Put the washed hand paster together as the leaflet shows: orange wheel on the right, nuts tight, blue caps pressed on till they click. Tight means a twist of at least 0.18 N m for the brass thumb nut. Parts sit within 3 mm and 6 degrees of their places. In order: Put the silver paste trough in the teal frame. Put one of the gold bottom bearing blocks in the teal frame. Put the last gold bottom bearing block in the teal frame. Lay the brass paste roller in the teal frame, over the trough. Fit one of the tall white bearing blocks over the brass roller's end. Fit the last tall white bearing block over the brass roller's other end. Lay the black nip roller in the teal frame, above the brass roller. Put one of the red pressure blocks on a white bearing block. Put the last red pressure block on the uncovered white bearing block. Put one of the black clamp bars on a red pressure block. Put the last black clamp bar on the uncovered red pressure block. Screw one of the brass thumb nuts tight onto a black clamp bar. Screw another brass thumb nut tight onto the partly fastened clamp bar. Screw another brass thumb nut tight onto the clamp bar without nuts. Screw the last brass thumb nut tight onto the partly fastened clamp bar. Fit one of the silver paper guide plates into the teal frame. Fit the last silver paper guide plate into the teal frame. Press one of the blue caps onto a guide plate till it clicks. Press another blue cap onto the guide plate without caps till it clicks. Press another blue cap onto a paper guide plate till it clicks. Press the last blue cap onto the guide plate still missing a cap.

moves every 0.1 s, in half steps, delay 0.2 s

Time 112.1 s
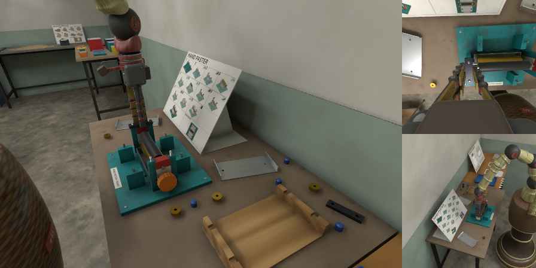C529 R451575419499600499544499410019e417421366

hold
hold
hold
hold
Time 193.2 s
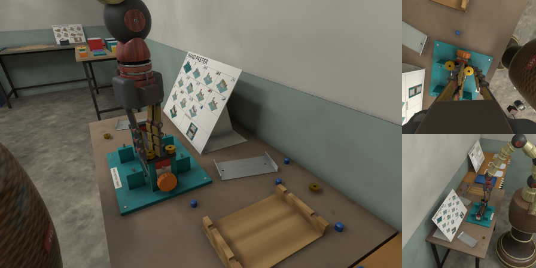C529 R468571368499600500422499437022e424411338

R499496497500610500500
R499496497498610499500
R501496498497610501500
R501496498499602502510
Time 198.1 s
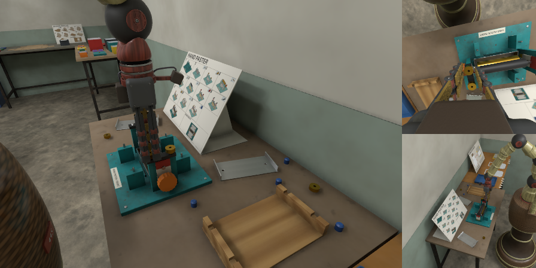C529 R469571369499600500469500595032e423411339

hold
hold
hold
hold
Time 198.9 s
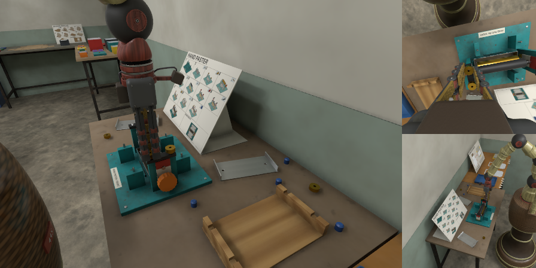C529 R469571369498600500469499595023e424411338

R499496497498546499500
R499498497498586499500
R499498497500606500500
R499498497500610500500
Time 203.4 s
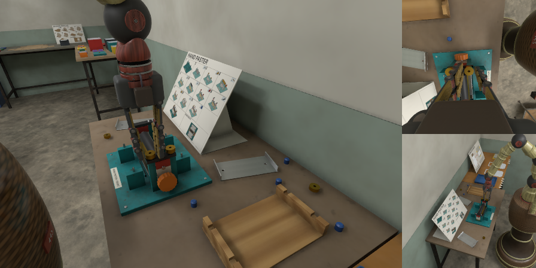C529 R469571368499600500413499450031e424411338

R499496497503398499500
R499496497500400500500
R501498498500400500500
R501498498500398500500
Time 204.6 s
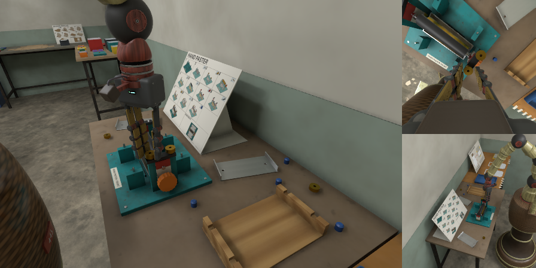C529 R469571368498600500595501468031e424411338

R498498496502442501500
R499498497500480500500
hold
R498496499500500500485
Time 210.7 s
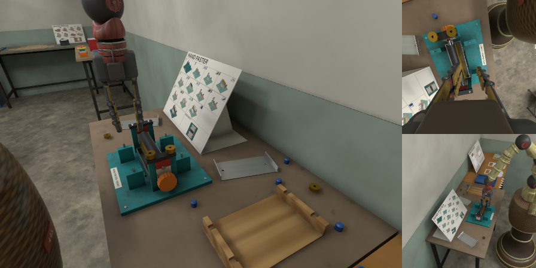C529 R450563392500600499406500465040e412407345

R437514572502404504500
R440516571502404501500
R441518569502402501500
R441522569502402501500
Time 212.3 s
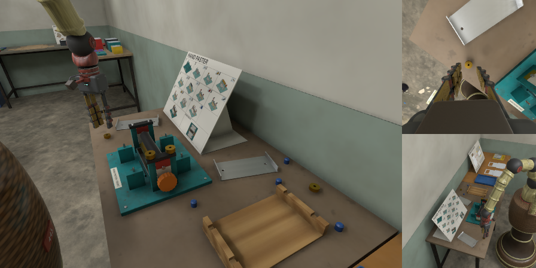C529 R407589445501600499594499466040e396431386

R499500497
hold
hold
hold
hold
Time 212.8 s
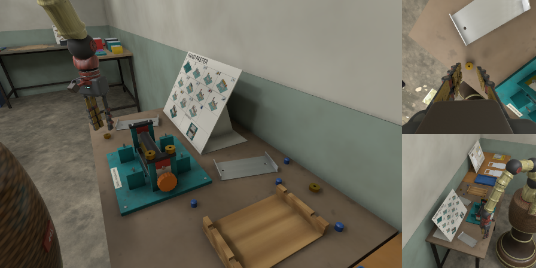C529 R407591445500600500596500470040e396433388

hold
R499504497
R499512497
R499522497
R498526499
R499526497
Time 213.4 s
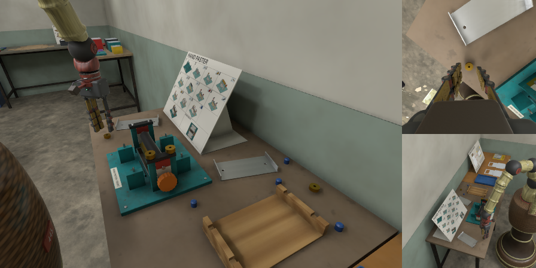C529 R407593445500600500595500470040e396434389

R499520497
R499512497
R499506497
hold
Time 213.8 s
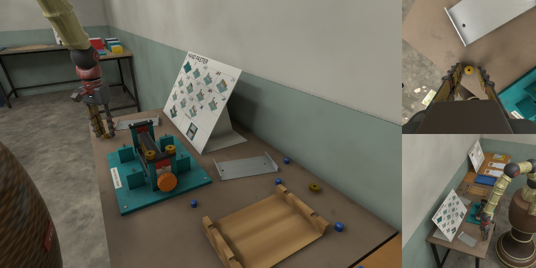C529 R407599445500600500595500470040e397438391

hold
R498496499502500501474
hold
R499498497500500500500
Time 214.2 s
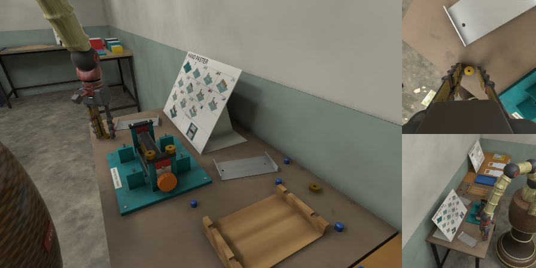C529 R407600445500600500595500470040e397439392

hold
hold
hold
hold
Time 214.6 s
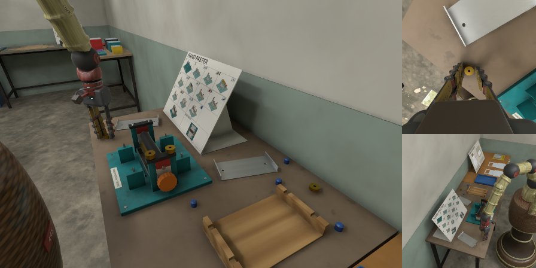C529 R407600445500600500596500470028e397439392

hold
hold
hold
hold
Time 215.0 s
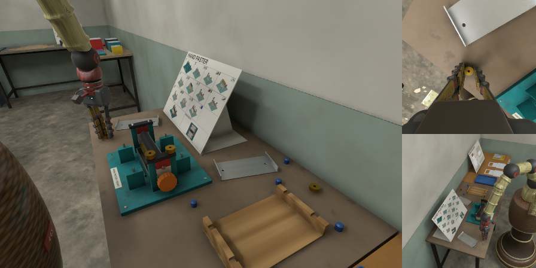C529 R407600445500600500596500470023e397439392

hold
R499482497500496500500
R499468497500488500500
R505446496500468500500
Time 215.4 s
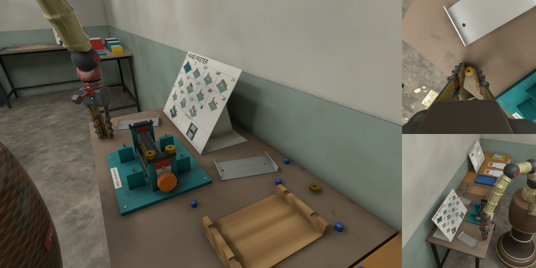C529 R407600445500600500596500471023e397439392

R513430490500444500500
R528418485500422500500
R542418477498408499500
R553426471498402499500
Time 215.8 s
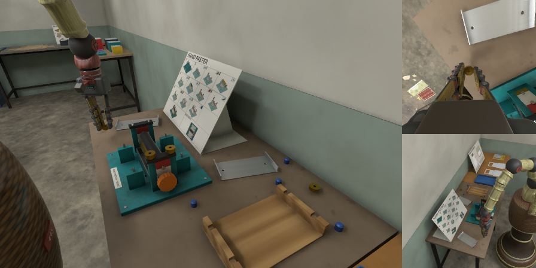C529 R409588444500600501600500502023e397432387

R561438469499400497500
R567448468499400497500
R569456465499400497500
R572462462498400499500
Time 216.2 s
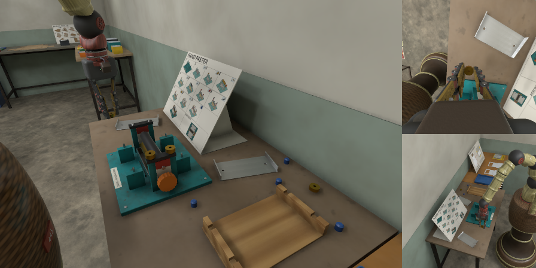C529 R421573439499600501573500568023e401421376

R575468459497400498500
R578474461499402497500
R578480461499404497500
R574488463499416497500
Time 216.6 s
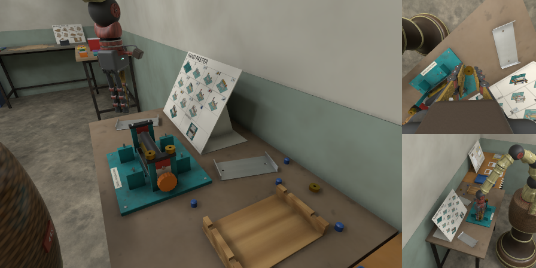C529 R437566431499600500507500600023e407417368

R565494467499430497500
R552502473499446497500
R539506479499458497500
R523510486500472500500
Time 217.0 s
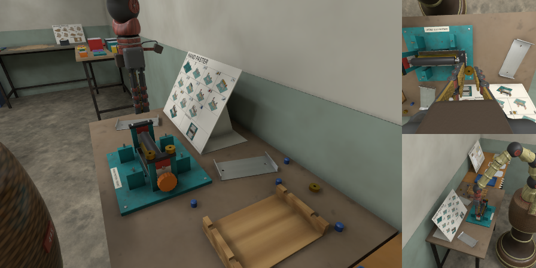C529 R452564423499600500451499587023e414416364

R511510493500484500500
hold
hold
hold
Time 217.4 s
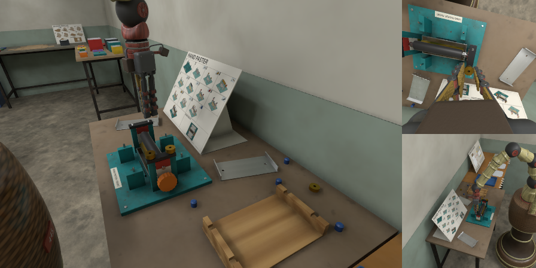C529 R457567421499600500435500576023e418417364

hold
hold
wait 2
R495502497
R493506496
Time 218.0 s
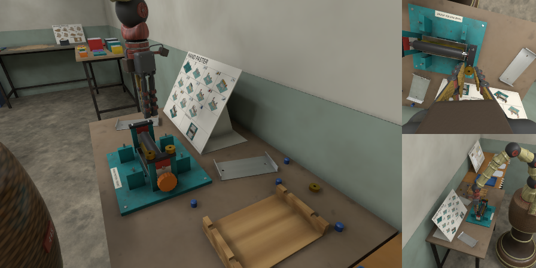C529 R457567421500600500435500576023e418418364

R495508497
R497508498
R499508497
R499506497500506500500
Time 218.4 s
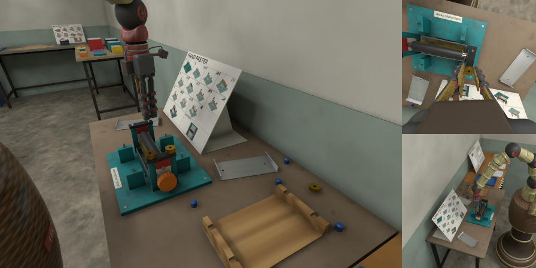C529 R456569421500600500436500576023e418418365

R499500497500544500500
R499500497500586500500
R499500497500606500500
R499500497500610500500
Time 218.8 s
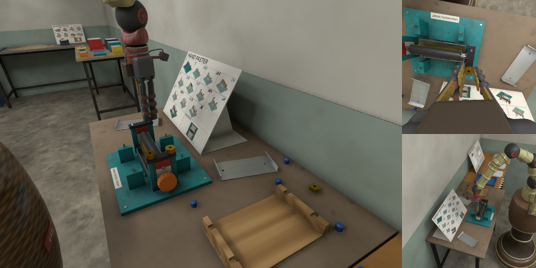C529 R456570421500600500446500584023e419419365

R501500498500610500500
R501500498500610500500
R501500498500610500500
R501500498500612500500
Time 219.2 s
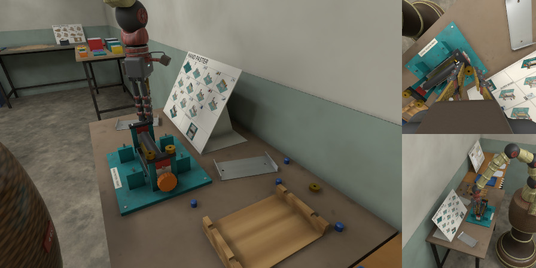C529 R456570422500600500523500597023e419419365

R502500497500612500500
R502500497502610501500
R502498497501610498500
R502498497500610500500
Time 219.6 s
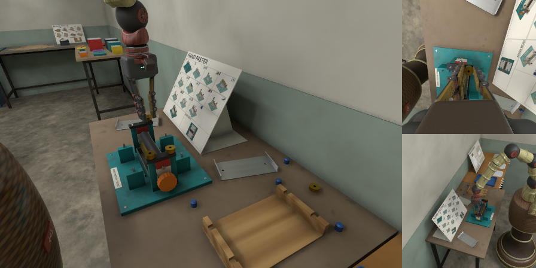C529 R457570421500600499588501548023e419419366

R502498497500610500500
R502498497501610498500
R500498496501610498500
R500498496500610500500
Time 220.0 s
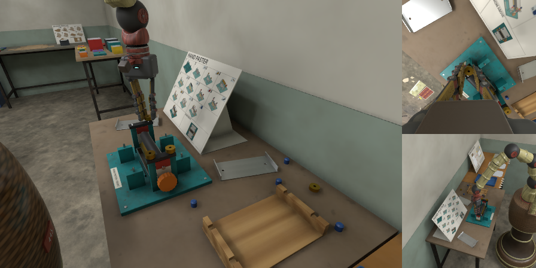C529 R457570421499600499595500469023e419419365

R500498496500610500500
R500498496501610498500
R500498496501610498500
R500498496500610500500
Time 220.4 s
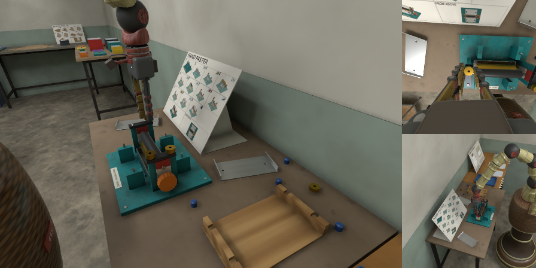C529 R457570421499600500542500409023e419419365

R500498496500610500500
R500498496500610500500
R499498494500612500500
R499498494500612500500
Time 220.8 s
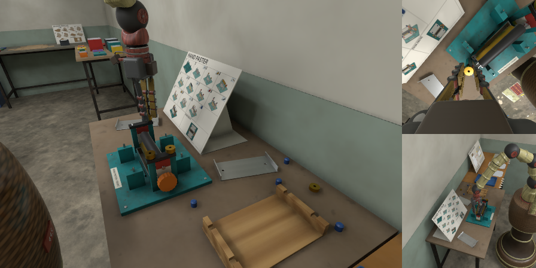C529 R456570421499600500462500407023e419419365

R499498494500610500500
R499498494500610500500
R498498496500610500500
R499498497500602500510
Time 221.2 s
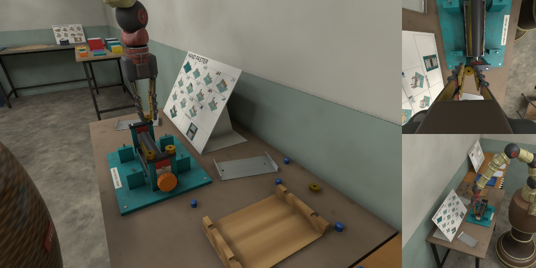C529 R456570421499600500406499465022e419419365

R499498497500564500509
hold
hold
R499496497500500500500
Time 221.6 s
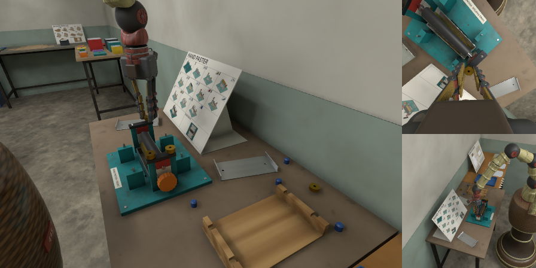C529 R456570421500600500405500532023e419419365

R498496496
hold
hold
hold
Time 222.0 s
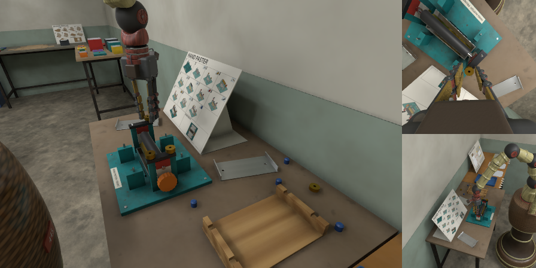C529 R456571421500600500406500534032e419419365

R499496497500454500500
R499496497500408500500
R499496497500392500500
R499498497500392500500
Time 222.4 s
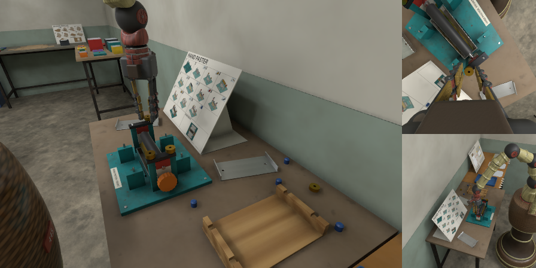C529 R456571421499600500401500511032e419419365

R500498496500390500500
R500496496501390498500
R499496497501390498500
R499496497500390500500
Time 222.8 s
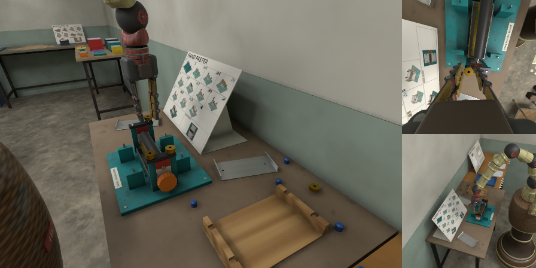C529 R457571421499600500424499435032e419419365

R501496498500390500500
R501496498500392500500
R501496498498392499500
R499496497498390499500
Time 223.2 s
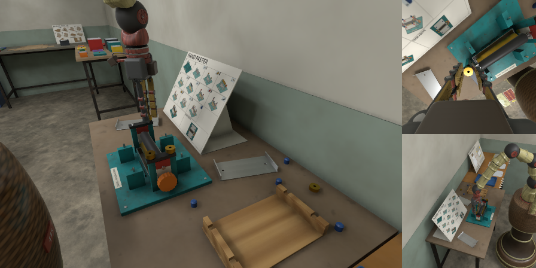C529 R457571421500600500496500400032e419419365

R498496499500390500500
R498498499500390500500
R500498500500390500500
R498496499500390500500
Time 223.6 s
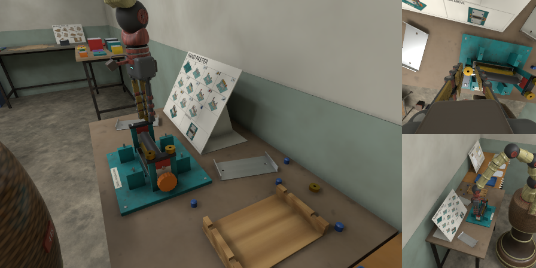C529 R457571421500600500571500429032e419419365

R498496499500392500500
R498496499500392500500
R498496499500390500500
R498496499501390498500
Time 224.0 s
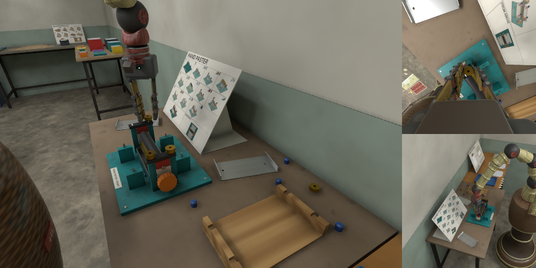C529 R457571421499600499600501503032e419420365

R498498496501390498500
R498496496500390500500
R498496496500390500500
R498496499500392500500
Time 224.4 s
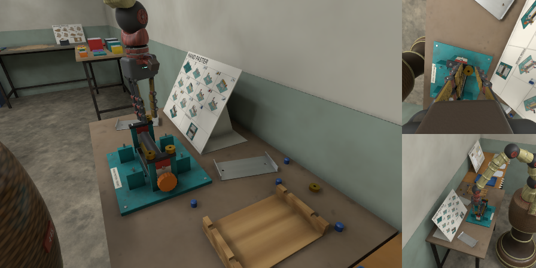C529 R457571421500600500565500576032e419419365

R497498498500392500500
R498496496500390500500
R498496496500390500500
R499496497500398500500
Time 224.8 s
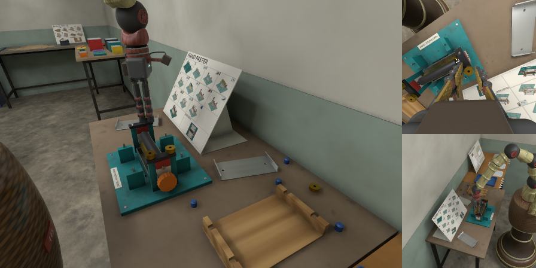C529 R456571422499600500489500599032e419420365

R499496497501436498500
hold
R498496496500498500500
R498496496500500500481
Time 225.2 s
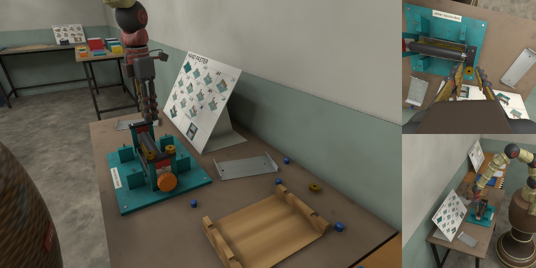C529 R456571421500600500435500576032e419419365

hold
hold
hold
hold
hold
